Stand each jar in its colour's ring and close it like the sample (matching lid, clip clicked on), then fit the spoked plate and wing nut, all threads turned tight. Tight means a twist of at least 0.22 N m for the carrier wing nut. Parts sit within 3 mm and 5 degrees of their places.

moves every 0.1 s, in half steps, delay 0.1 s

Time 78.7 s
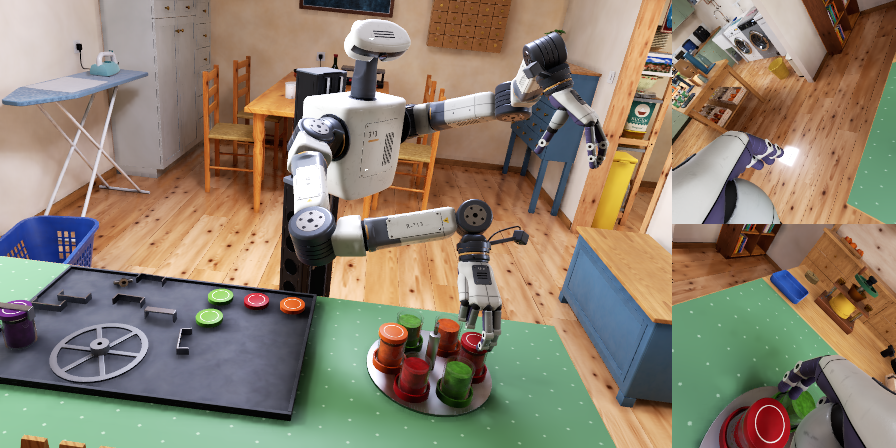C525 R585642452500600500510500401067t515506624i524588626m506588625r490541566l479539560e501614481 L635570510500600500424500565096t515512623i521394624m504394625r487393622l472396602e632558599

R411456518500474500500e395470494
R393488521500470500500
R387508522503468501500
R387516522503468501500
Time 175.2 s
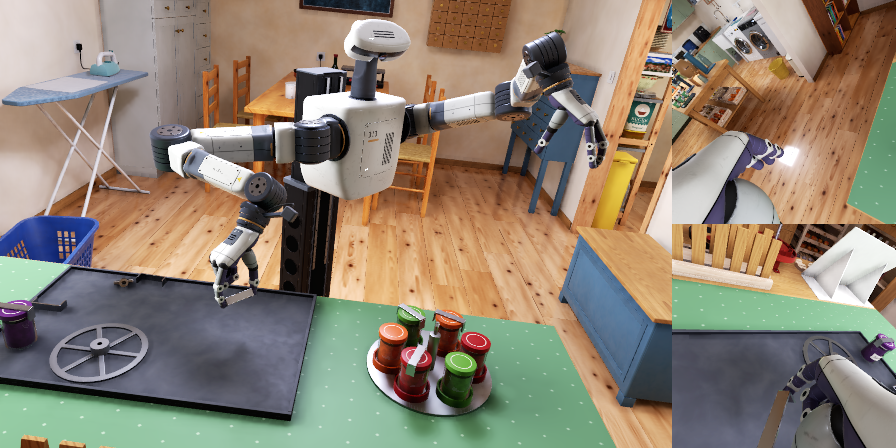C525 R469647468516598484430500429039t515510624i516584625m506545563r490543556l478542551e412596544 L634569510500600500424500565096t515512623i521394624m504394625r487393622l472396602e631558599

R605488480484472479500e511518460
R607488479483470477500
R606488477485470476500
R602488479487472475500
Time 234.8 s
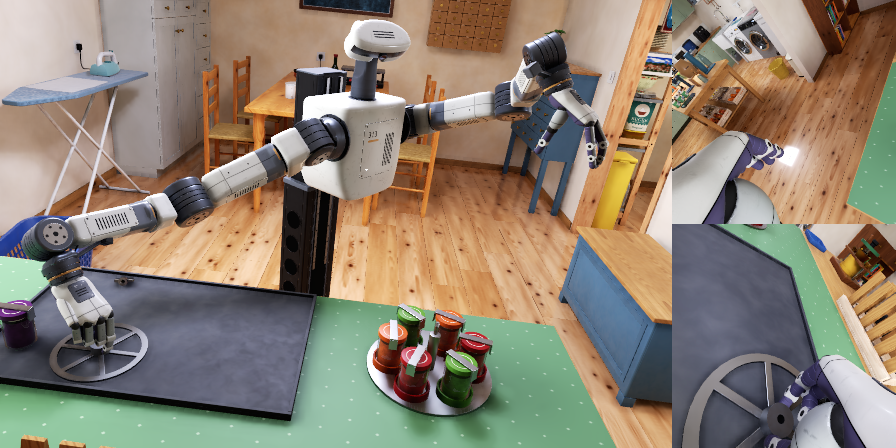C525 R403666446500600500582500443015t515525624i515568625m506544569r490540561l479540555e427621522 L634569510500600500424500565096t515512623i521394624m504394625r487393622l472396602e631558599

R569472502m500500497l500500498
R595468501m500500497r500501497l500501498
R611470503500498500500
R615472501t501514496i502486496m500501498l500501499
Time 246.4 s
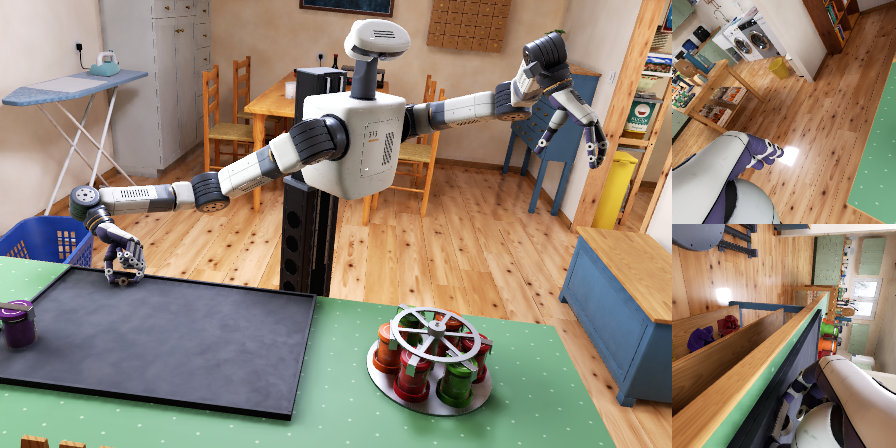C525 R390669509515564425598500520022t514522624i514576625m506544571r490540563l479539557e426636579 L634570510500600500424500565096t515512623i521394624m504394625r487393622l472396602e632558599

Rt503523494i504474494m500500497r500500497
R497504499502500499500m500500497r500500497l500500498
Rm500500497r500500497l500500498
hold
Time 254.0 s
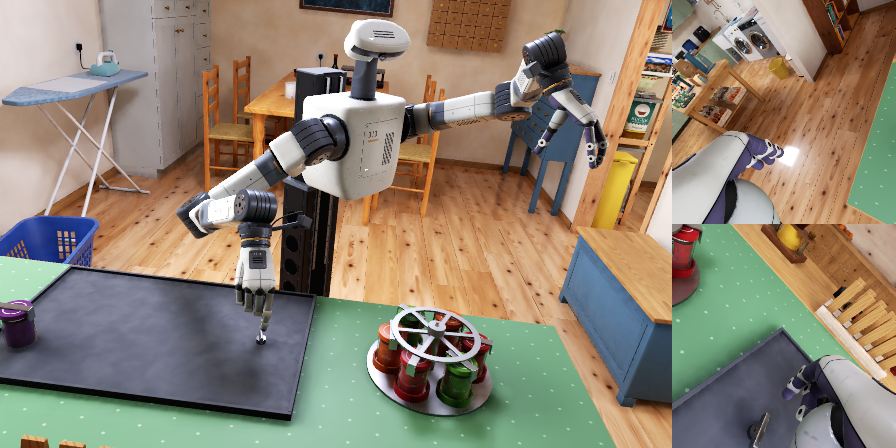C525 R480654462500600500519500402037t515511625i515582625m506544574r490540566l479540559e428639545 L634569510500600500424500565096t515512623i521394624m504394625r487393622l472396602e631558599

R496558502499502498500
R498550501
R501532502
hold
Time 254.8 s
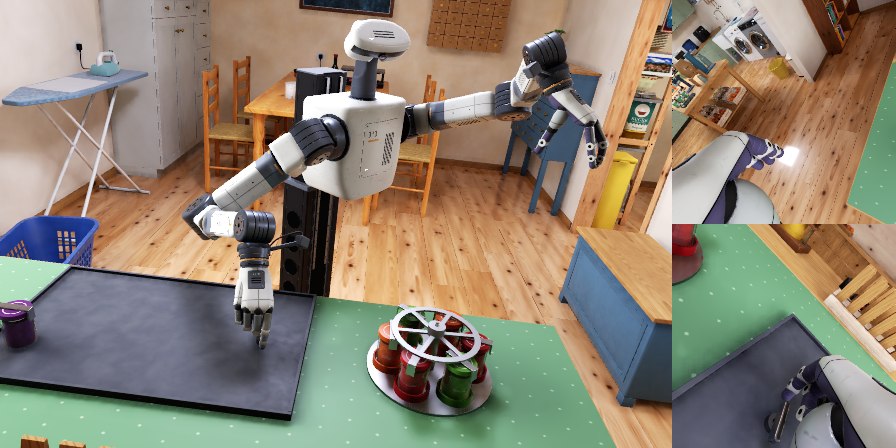C525 R479665463500600500518500402032t515514625i515579625m506544574r490540566l479540559e430643552 L634569510500600500424500565096t515512623i521394624m504394625r487393622l472396602e632558599

Rt500510500i500499500
Rt501503499i501494499
Rt501512497i502484496m500500497r500500497l500500498
Rt502520494i503474493
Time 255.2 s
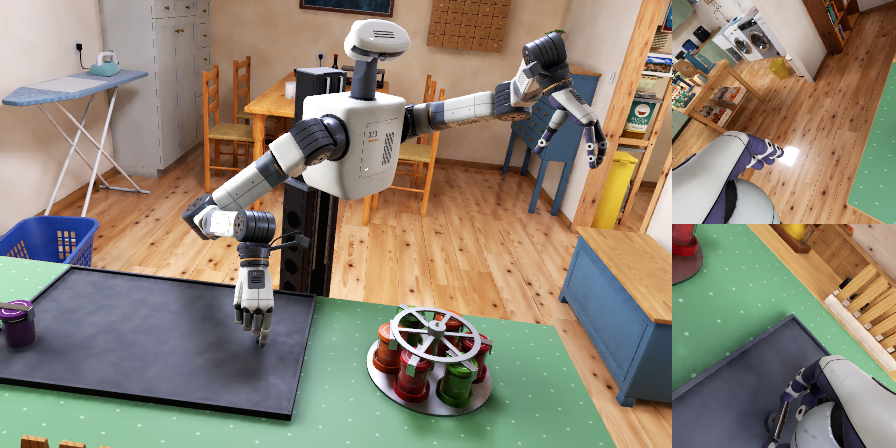C525 R479665463500600500518500402025t515520625i515575626m506543574r490540566l479540559e430643552 L634569510500600500424500565096t515512623i521394624m504394625r487393622l472396602e632558599

Rt502522495i503477494m500500497r500500497l500500497
Rt502525494i503476494m500500497r500500497
Rm500500497l501501498
Rm500500497r500500497l501501498
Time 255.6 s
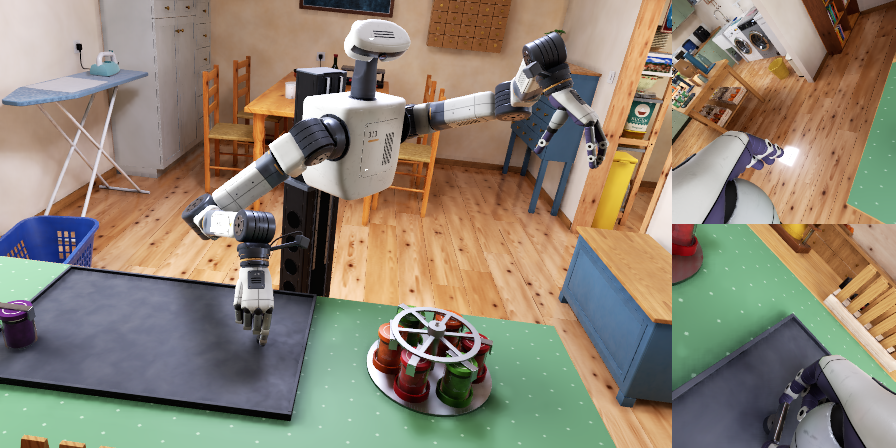C525 R479665463500600500518500402024t515519624i516572625m506544569r490540561l479540555e430643552 L634569510500600500424500565096t515512623i521394624m504394625r487393622l472396602e632558599

hold
Rm500500497r500501497l500500498
hold
R512492497500496500500m500500497r500501498l500500498
R534478493500490500500
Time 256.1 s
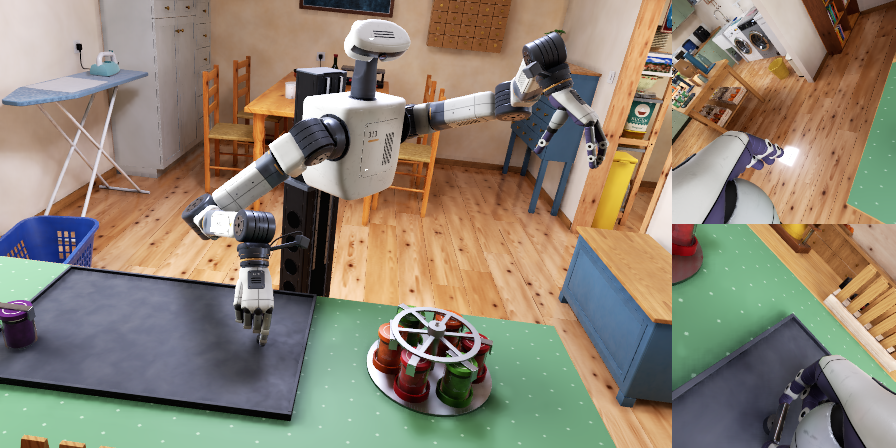C525 R480665463500600500518500402024t515519624i516572625m506544565r490541558l479540553e430643551 L634569510500600500424500565096t515512623i521394624m504394625r487393622l472396602e631558599

R562464492500484500500
R585458488500476500500m500501499r499501499l500501499
R599458486500470500500
R605458486500470500500e513462402
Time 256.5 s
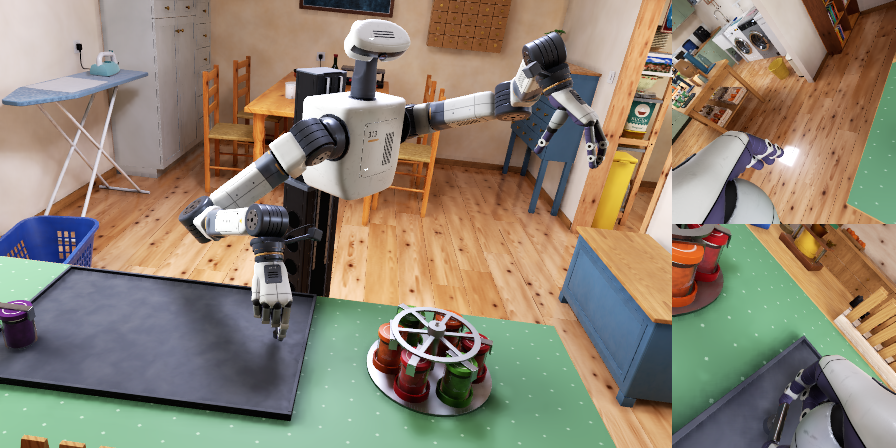C525 R491659461500600500528500404024t515519624i516572625m506544563r490542557l479541552e431641541 L634569510500600500424500565096t515512623i521394624m504394625r487393622l472396602e631558599

R606460488500470500500e516454399
R605460486500470500500
R607460485500470500500
R607458485499470498500
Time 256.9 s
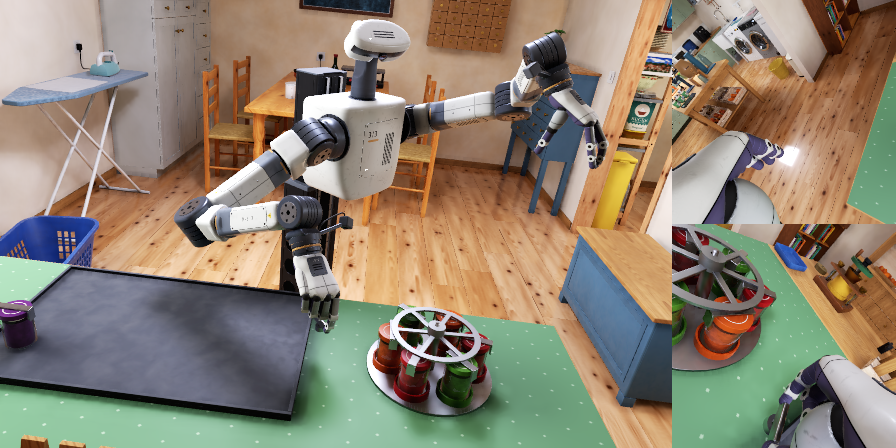C525 R512651459500600500549500413024t515519624i516572625m506545563r490542556l478542551e434632521 L634570510500600500424500565096t515512623i521394624m504394625r487393622l472396602e631558599

R598462489499472498500
R585468490499474498500
R577472492499478498500
R564476491501482497500e528416450
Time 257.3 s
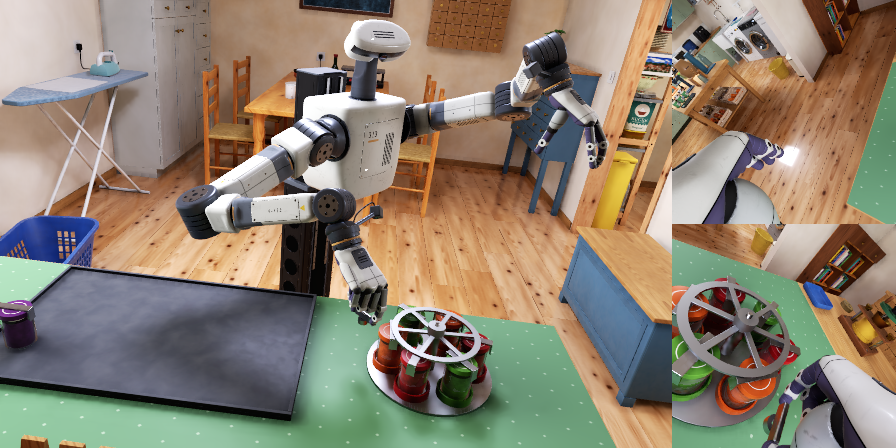C525 R535643456499600500567500425024t515519624i516572625m506545563r490542556l478542551e442610499 L634569510500600500424500565096t515512623i521394624m504394625r487393622l472396602e631558599

R551478491501486497500e531464466
R542482492499488498500e538520477
R544486496499488498500e548554481
R543486494500488500500e560566482
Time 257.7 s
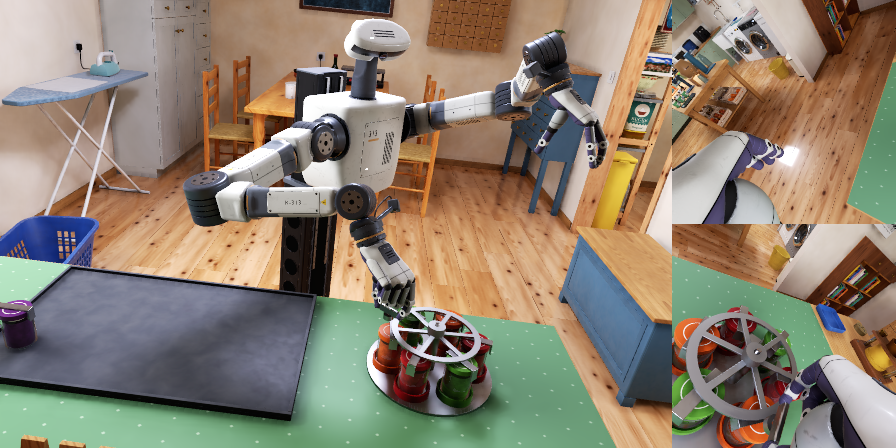C525 R544639455500600500573500432024t515519624i516572625m506545563r490542556l478542551e447607494 L634569510500600500424500565096t515512623i521394624m504394625r487393622l472396602e632558599

R554482493500484500500e572560479
R577476490500478500500e594550471
R587476490500476500500
R579488491500478500500
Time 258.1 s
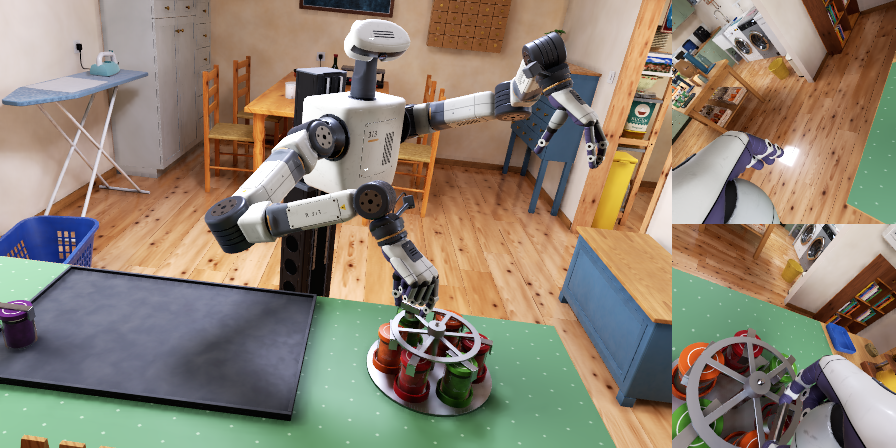C525 R555635454500600500580500441024t515519624i516572625m506545563r490542556l478542551e463619490 L634569510500600500424500565096t515512623i521394624m504394625r487393622l472396602e631558599

R552500494499484498500t503525494r500501499
R523504498
hold
hold
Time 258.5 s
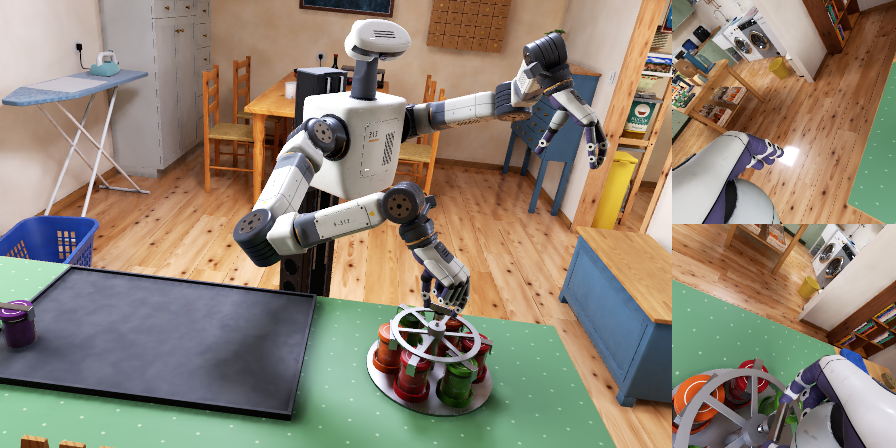C525 R567634452500600500587500450024t515519624i516572625m506545563r490543556l478542551e475622487 L635570510500600500424500565096t515512623i521394624m504394625r487393622l472396602e632558599

hold
R500518500
R498532501
R496526502501500502500
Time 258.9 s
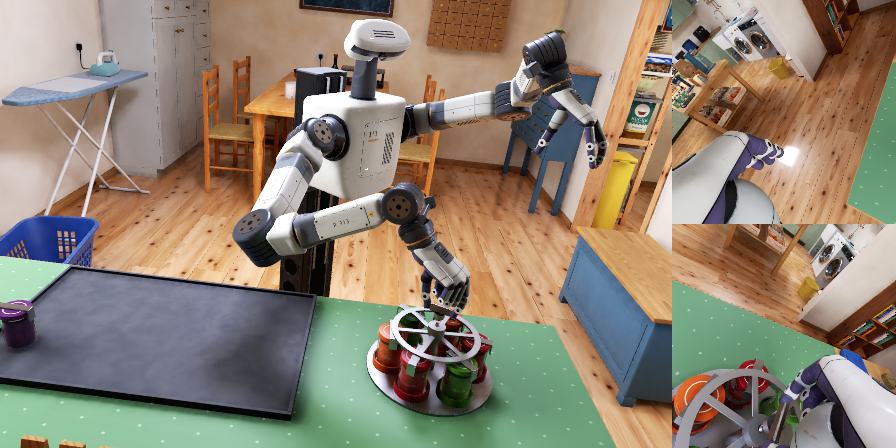C525 R567637453500600500587500450024t515519624i516572625m506545563r490543556l478542551e474623487 L634569510500600500424500565096t515512623i521394624m504394625r487393622l472396602e632558599

R497510499
hold
hold
hold
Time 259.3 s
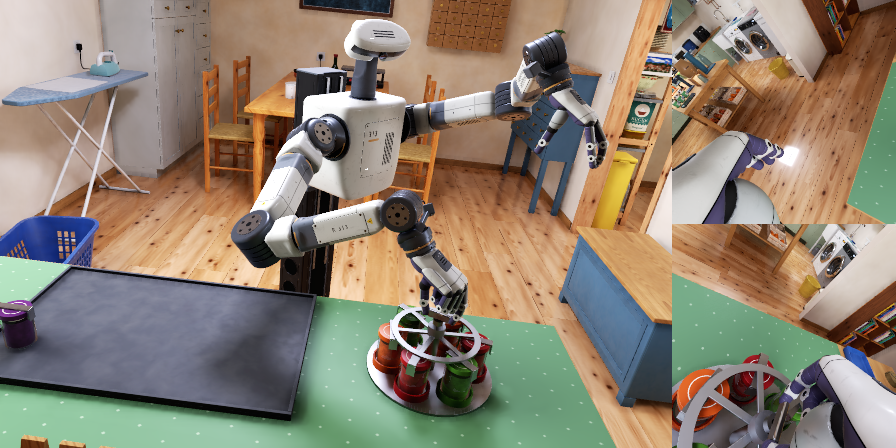C525 R567639453500600500587500450024t515520624i516573626m506545563r490543556l478542551e474623488 L634569510500600500424500565096t515512623i521394624m504394625r487393622l472396602e632558599

R498502501500528500500
R498502501500558500500
R497504499500584500500
R497504499501602502500
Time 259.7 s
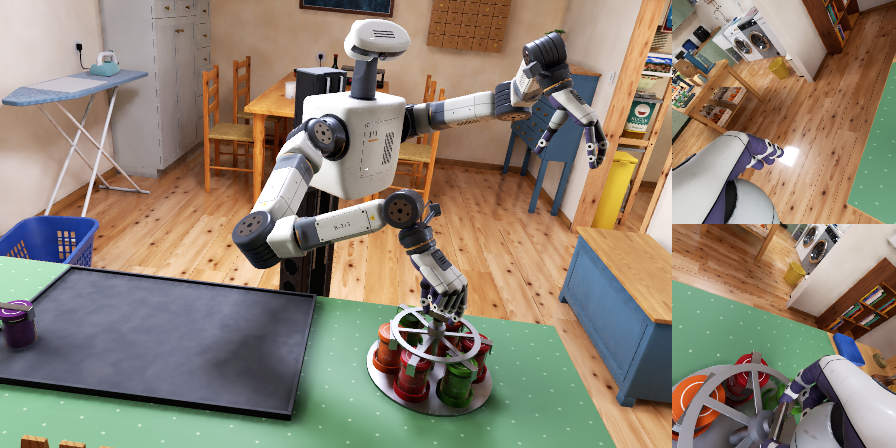C525 R567639453500600500571500429024t516520624i516573626m506545563r490543556l478542551e477625488 L634569510500600500424500565096t515512623i521394624m504394625r487393622l472396602e632558599

R497504499501612502500
R497504499498610501500
R498502501498588501500e575502495
R501502502501566502500e534448474
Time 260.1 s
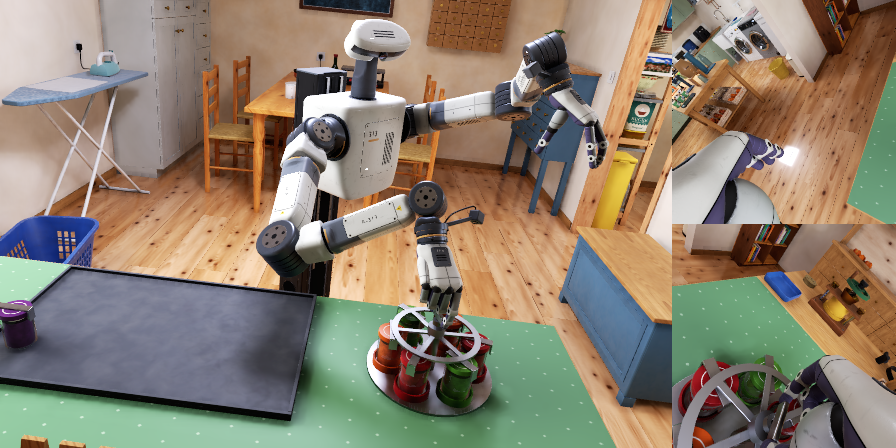C525 R567639452501600499504499400024t516520624i516573626m506545563r490543556l478542551e493628487 L634569510500600500424500565096t515512623i521394624m504394625r487393622l472396602e632558599

R500502500501552502500e505398456
R498502501501550502500e503380457
R496504502503550501500e510390469
R496504500502546499500e520406480
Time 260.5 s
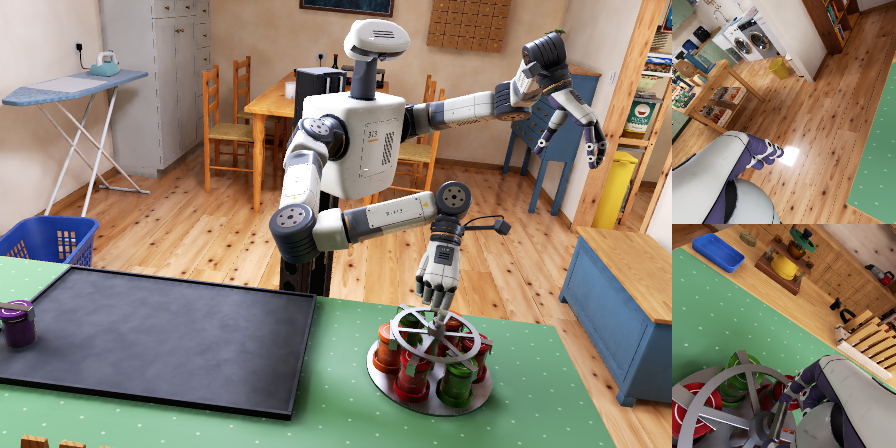C525 R567639453500600499470499405024t516520624i516573626m506545563r490543556l478542551e494612481 L634569510500600500424500565096t515512623i521394624m504394625r487393622l472396602e631558599

R496502500500530500500e511444491
hold
hold
hold
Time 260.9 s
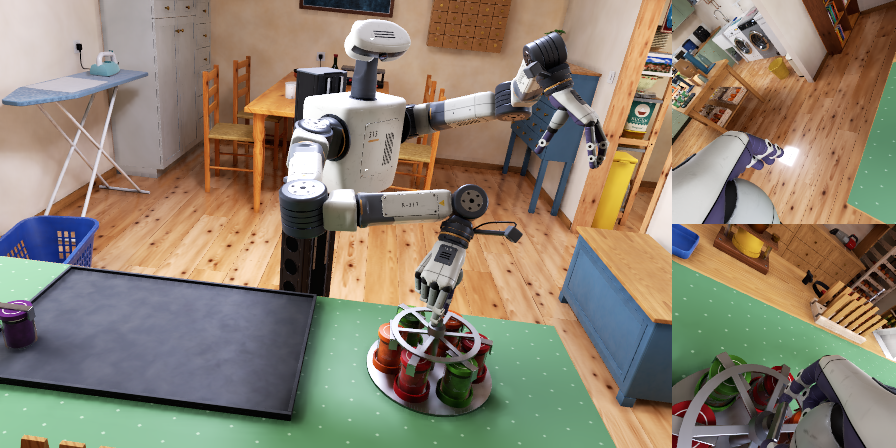C525 R566639452500600499450499414024t517520624i516572626m506545563r490543556l478542551e497599478 L634570510500600500424500565096t515512623i521394624m504394625r487393622l472396602e631558599

Rt500512498i501487498
Rt499500500i500501500e497492499
Rt500498500i500502500
Rt500497500i500504500
